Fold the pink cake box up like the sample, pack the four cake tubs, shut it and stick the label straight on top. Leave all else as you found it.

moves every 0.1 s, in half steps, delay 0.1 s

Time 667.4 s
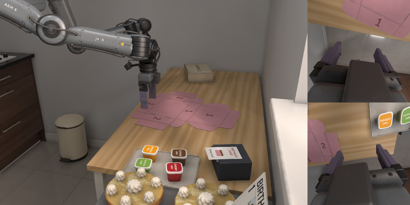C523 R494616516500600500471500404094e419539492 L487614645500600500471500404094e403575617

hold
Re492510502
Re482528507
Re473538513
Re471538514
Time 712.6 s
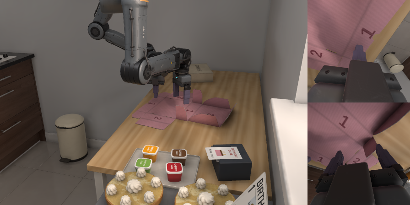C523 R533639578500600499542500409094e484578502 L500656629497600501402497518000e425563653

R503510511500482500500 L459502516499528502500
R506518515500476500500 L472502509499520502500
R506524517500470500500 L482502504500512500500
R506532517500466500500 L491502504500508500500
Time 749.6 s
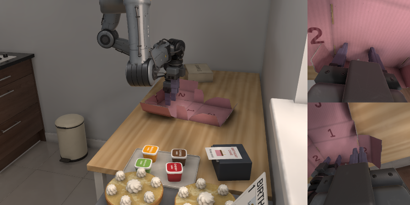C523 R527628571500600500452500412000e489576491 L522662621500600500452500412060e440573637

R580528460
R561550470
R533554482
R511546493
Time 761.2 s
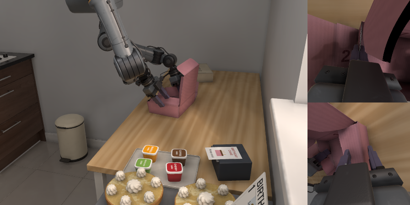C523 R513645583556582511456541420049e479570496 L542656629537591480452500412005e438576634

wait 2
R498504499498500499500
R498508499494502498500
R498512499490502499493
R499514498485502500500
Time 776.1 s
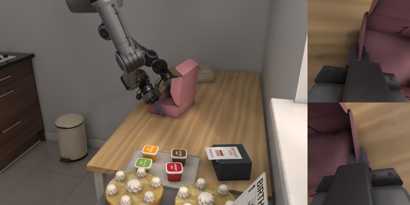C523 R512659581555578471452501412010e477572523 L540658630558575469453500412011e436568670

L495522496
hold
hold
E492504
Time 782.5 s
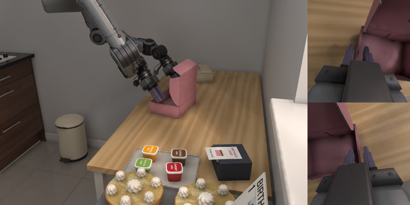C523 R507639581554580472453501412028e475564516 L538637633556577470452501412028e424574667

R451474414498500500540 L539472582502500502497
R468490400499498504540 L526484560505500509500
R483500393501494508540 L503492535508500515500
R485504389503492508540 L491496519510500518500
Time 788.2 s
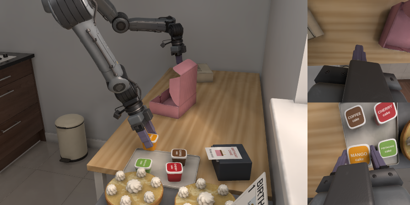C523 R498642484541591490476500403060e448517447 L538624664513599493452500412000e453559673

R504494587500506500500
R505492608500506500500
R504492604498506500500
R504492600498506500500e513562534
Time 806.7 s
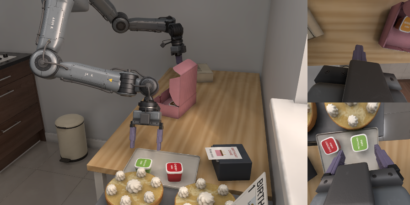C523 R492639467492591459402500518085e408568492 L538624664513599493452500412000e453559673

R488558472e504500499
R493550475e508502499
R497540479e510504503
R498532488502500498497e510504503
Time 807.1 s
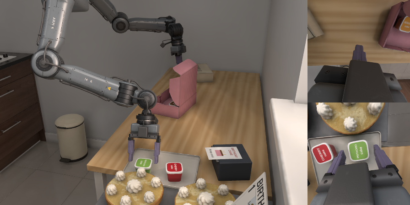C523 R489651462492590458402500518081e410568492 L538624664513599493452500412000e453559673

R499518494e506502503
R498504498500500500497
R500500500
R500500500500500500497
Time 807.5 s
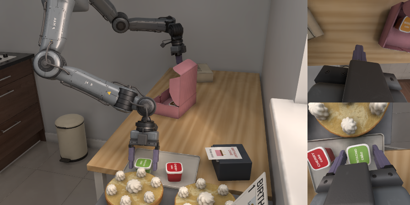C523 R489655460493591458402500518075e411569493 L538624664513599493452500412000e453559673

hold
R500500500500500500497
hold
R500500500500500500497
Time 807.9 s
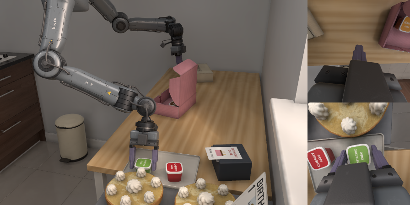C523 R489655460493591458402500518069e411569493 L538624664513599493452500412000e453559673

hold
R500500500500500500497
hold
R500500500500500500497
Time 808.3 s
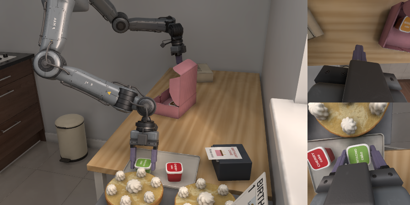C523 R489655460493591458402500518063e411569493 L538624664513599493452500412000e453559673

hold
R500500500500500500497
hold
R500496500
R500474500
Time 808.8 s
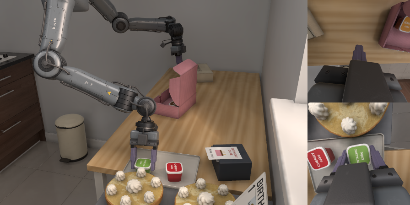C523 R489655460493591458402500518060e411569493 L538624664513599493452500412000e453559673

R500452500
R500440498
R500444498
R500466500
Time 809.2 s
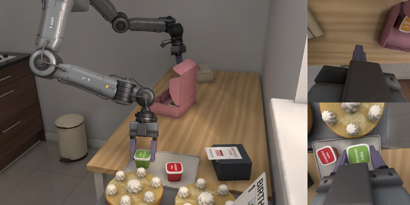C523 R489643460493591459402500518060e407568493 L538624664513599493452500412000e453559673

hold
hold
hold
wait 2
R506496545500490500500
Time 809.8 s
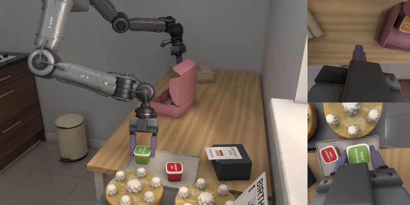C523 R489642460493591458402500518060e406568493 L538624664513599493452500412000e453559673

R511494590500480500500
R511494611500478500500
R511494607500478500500
R511494607500478500500
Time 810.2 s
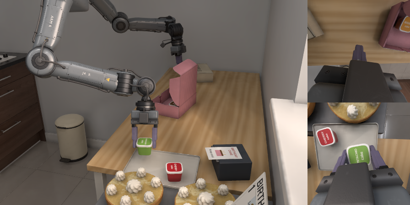C523 R491641476498591458400500506060e406565488 L538624664513599493452500412000e453559673

R513494609500478500500
R513492609500476500500
R513492607502476500500
R513494607502478500500
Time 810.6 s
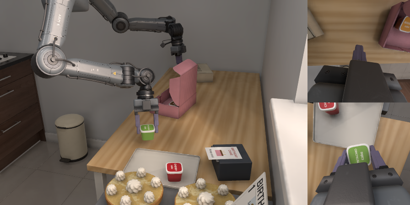C523 R493640499505590457401500489060e416563480 L538624664513599493452500412000e453559673

R513494609500478500500
R513494609500478500500
R513494609502478500500
R513494611502478500500
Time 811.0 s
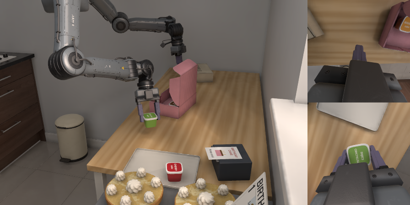C523 R496638523512590459404500472060e431564480 L538624664513599493452500412000e453559673

R513492609500476500500e554522550
R513492607500476500500e548522557
R512494605502476502500e546518561
R514496601502474502500e544514559
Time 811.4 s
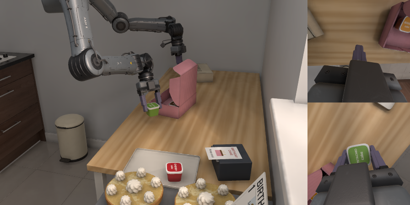C523 R498637547520590461410500455060e444569491 L538624664513599493452500412000e453559673

R517496593500472500500e541510556
R521496584500468500500
R521498578502464500500
R522500574502464500500
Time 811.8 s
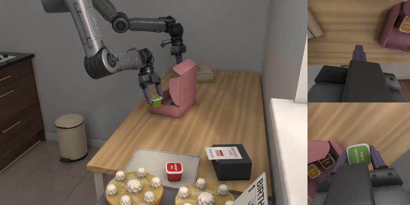C523 R502636568527590467422500437060e454571503 L538624664513599493452500412000e453559673

R524500572500464500500
R528498577500468500500
R531498579500474500500
R537500584502480500500
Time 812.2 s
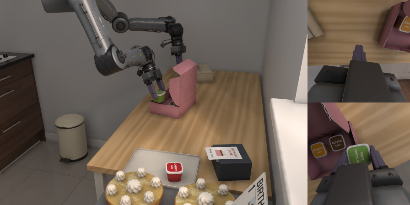C523 R508636584535590475442500419060e461571513 L538624664513599493452500412000e453559673

R542502587502488500500
R548502590
R552504592
R547510581
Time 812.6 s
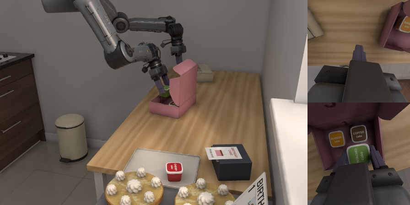C523 R517637603537591479450500413060e467569532 L538624664513599493452500412000e453559673

R537520566
R521542537
R508560515
R500560500
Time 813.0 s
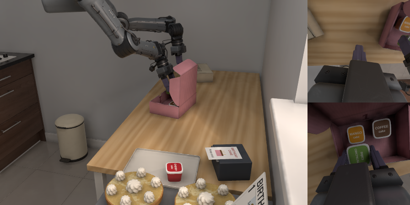C523 R525642618537591479450500413060e471563551 L538624664513599493452500412000e453559673

R500552500
R500540500
R500528500500498500511
R500516498
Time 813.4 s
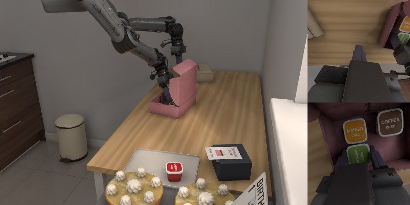C523 R525653618537591479450500413060e470561558 L538624664513599493452500412000e453559673

hold
hold
hold
R498500500
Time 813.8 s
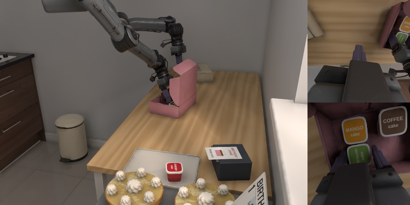C523 R525655618537591479451500413071e469560560 L538624664513599493452500412000e453559673

hold
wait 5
R498500500
hold
hold
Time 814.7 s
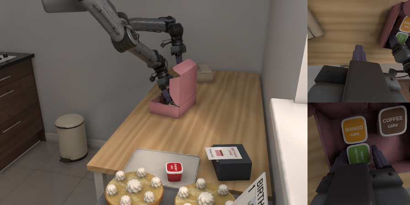C523 R525655618537591479451500413071e469560559 L538624664513599493452500412000e453559673

hold
R491470505
R482438510500500500503
R492424499
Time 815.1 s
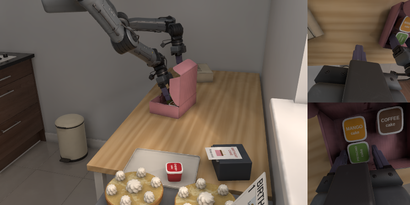C523 R524651619537591479451500413071e469561557 L538624664513599493452500412000e453559673

R503426482500500500507
R492446454
R472474429500502500510
R456494413
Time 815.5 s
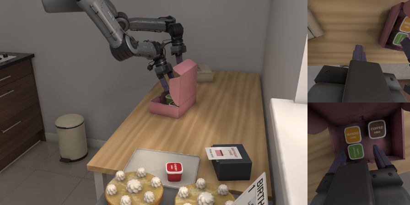C523 R520637610537591479451500413081e468567539 L538624664513599493452500412000e453559673

R450500410
R450502408498498500500
R455502407498494500503
R459502405500490500500
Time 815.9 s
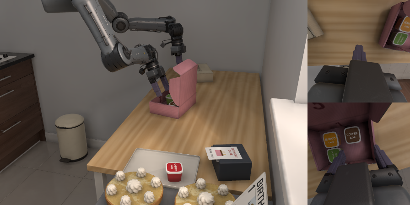C523 R510637590538590480452500412084e463570516 L538624664513599493452500412000e453559673

R465502404500486500500
R469502403500482502500
R475500404500480502500
R481502402498482500500e492456402
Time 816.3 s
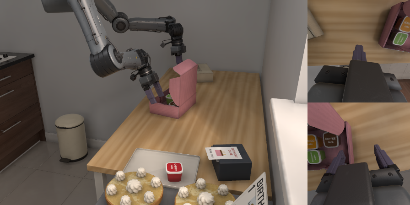C523 R503637571539591485462500407084e459567498 L538624664513599493452500412000e453559673

R490502402498486500500e499448409
R500500399500488500500e492444414
R504502400500490500500e487442419
R508504398500492500500e490438426
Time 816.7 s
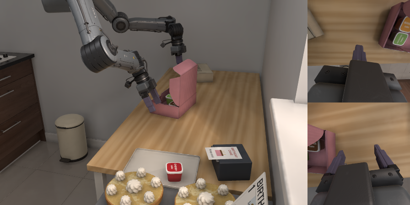C523 R502637549541590488473500404084e457556477 L538624664513599493452500412000e453559673

R510502398500492500500e491434432
R513502397500492500500e493430438
R510502398500492500500e492430444
R508502398500492500500e491430450
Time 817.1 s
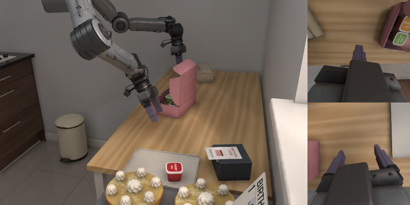C523 R504638527542590491479500402084e455542462 L538624664513599493452500412000e453559673

R508502398500492500500
R511502396500492500500
R510502398500492500500
R510502398500492500500
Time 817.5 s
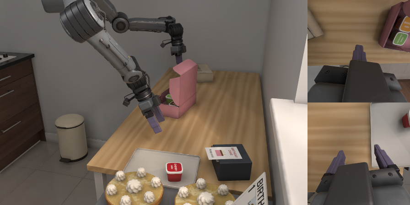C523 R506638504542590494485500401084e452527452 L538624664513599493452500412000e453559673

R510502398500492500500
R510502398500492500500
R508502398500492500500
R510502398500492500500
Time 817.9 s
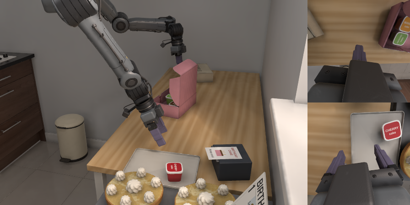C523 R508639482542590497491500400084e450515447 L538624664513599493452500412000e453559673

R511502396500492500500
R510502398500492500500
R507502406500492500500
R506500440
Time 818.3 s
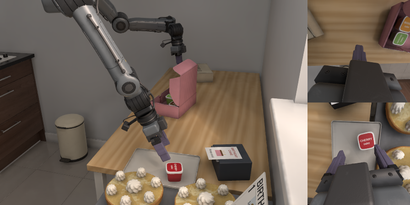C523 R510639459543591499498500400084e449509445 L538624664513599493452500412000e453559673

hold
hold
R498500502
R502504500498500500497
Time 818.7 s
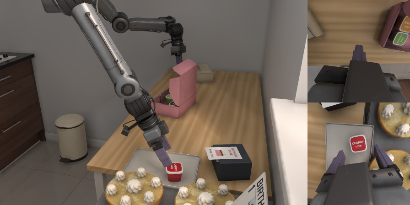C523 R511639454543590500499501400084e449508445 L538624664513599493452500412000e453559673

R512528504498498502496
R523552509500496502500
R527556508
R526552502
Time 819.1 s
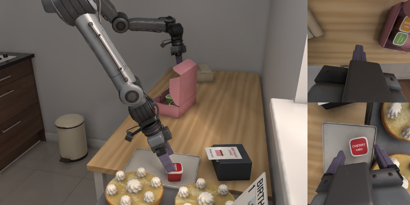C523 R514647455542591500501500400080e450514447 L538624664513599493452500412000e453559673

R520542499498500500497
R514530500
R508516501500500500497
hold
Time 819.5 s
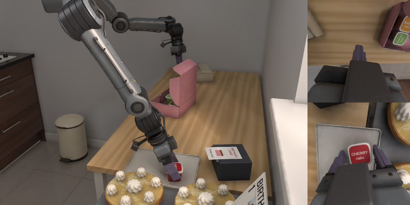C523 R518655455542591500501499400074e451525451 L538624664513599493452500412000e453559673

hold
R500500498500500500497
hold
R500500500500500500497
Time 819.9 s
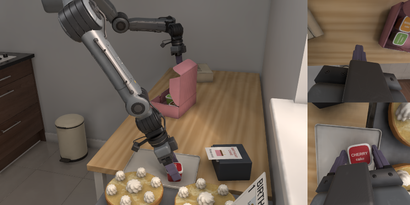C523 R518655455542591500501500400071e452526451 L538624664513599493452500412000e453559673

hold
R500498500500500500497
hold
R500500500500500500497
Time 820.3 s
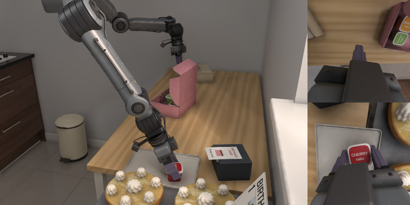C523 R518655455542591500501500400065e452526451 L538624664513599493452500412000e453559673

hold
R500500500500500500497
R500500500
R500496500
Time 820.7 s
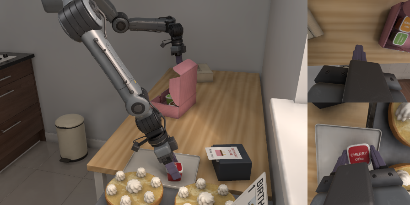C523 R518655455542591500501500400060e452526451 L538624664513599493452500412000e453559673

R500476500
R500452500
R500440498
R498444498
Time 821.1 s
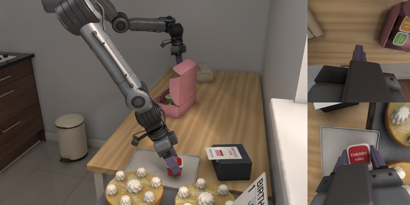C523 R518646455542591500501499400060e451518448 L538624664513599493452500412000e453559673

R500466500
hold
hold
R500500500
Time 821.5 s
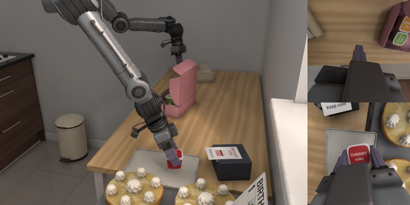C523 R518642455542591500501500400060e451514447 L538624664513599493452500412000e453559673

R499498506
R492498543500504500500
R486496585500508500500
R483496607500508500500e509510505
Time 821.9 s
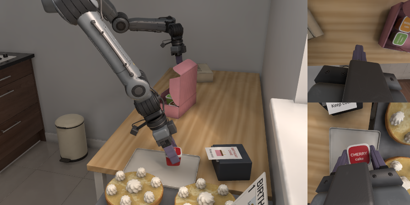C523 R517642462542591499499500400060e451514447 L538624664513599493452500412000e453559673

R483494605500508500500
R485492605500510498500
R481494604500510500500
R481494604500508500500
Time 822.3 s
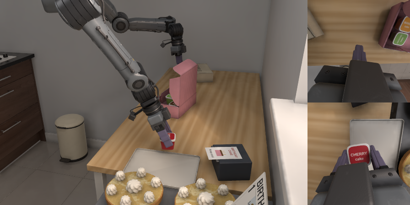C523 R513640488542591496491499400060e452519449 L538624664513599493452500412000e453559673

R485494603500508500500
R483494605500508500500
R483494605500508500500
R483494605500508500500
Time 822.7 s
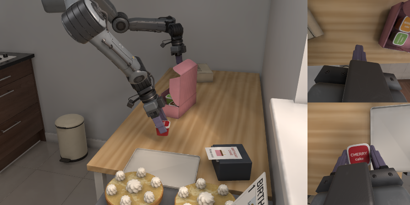C523 R510639508542591493486499401060e453527453 L538624664513599493452500412000e453559673

R483494605502510500500e514562542
R481494604502510500500
R483494605500508500500
R483496605500508500500
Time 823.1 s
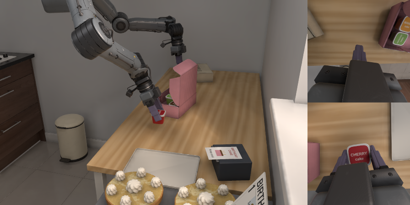C523 R506638531541591491479500402060e456541462 L538624664513599493452500412000e453559673

R483496603500508500500
R485494603500510500500
R489494604500510498500
R500494603500512498500
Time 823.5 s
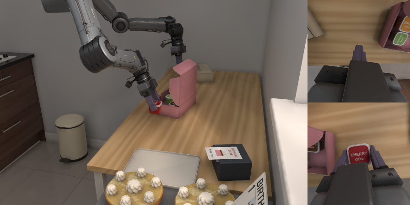C523 R502637554540591488472500404060e456556477 L538624664513599493452500412000e453559673

R510496602500516500500
R518498602500520500500
R524500600500522500500
R533500598500520500500
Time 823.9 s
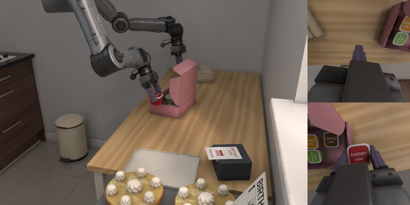C523 R505636577539590482459500409060e459567498 L538624664513599493452500412000e453559673

R535502596500514500500
R537512584500508500500
R533526565
R521544535
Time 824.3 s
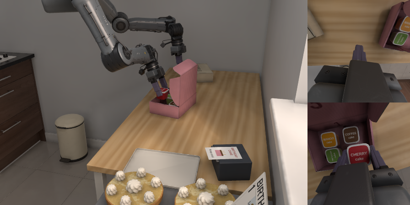C523 R513638596537590478451499413060e464570522 L538624664513599493452500412000e453559673

R507560511
R500560500
R500550500e508496513
R500538500e509496511
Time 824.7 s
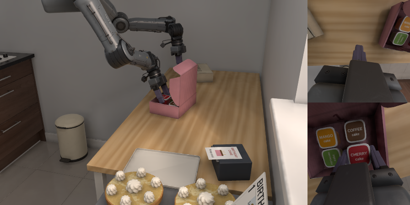C523 R514650599537590478451499413060e467569531 L538624664513599493452500412000e453559673

R500528498502500500511
R498516500
R498504500500500500500
hold
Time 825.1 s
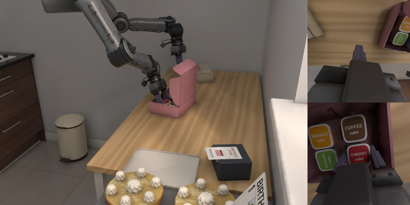C523 R514655599537591479451500413060e468569533 L538624664513599493452500412000e453559673

hold
hold
R498496500
R489470507
